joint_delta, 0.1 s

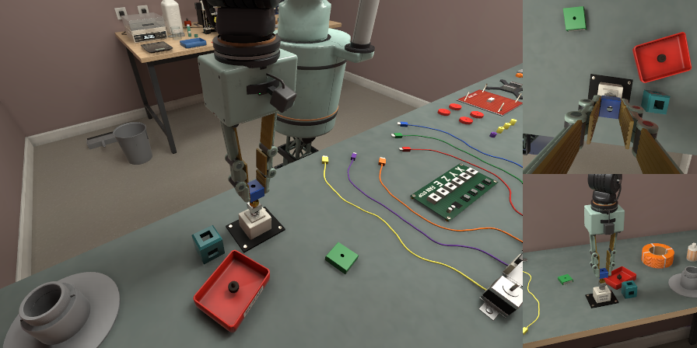R joints -42 40 120 0 20 133, 520 437 139, 0 0 -100, 100 -2 0, 32. Torso joints 229. Camera 718 767 487, -42 -64 -64, -83 56 -1

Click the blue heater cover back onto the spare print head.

R499500502495496506489
